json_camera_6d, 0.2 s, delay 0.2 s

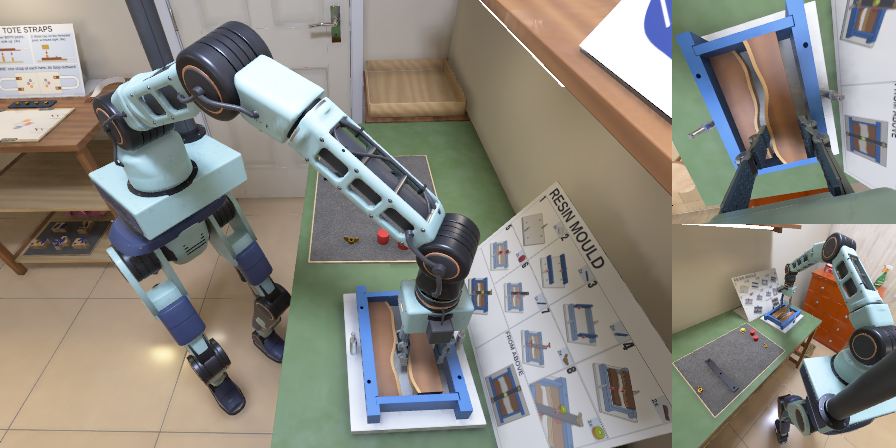R 153 231 657, 4 72 70, 100 -6 0, 49. Base. Camera 709, -4 -72 -70
{"arm": {"position": [0.153, 0.231, 0.657], "rotation": [-0.039, -0.694, 0.719, 0.998, -0.057, -0.001], "gripper": 0.049}, "base": [0.000, 0.000, 0.000]}

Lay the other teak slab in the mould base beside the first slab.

{"arm": {"position": [0.154, 0.238, 0.664], "rotation": [-0.039, -0.695, 0.718, 0.998, -0.057, -0.001], "gripper": 0.039}, "base": [0.000, 0.000, 0.000]}
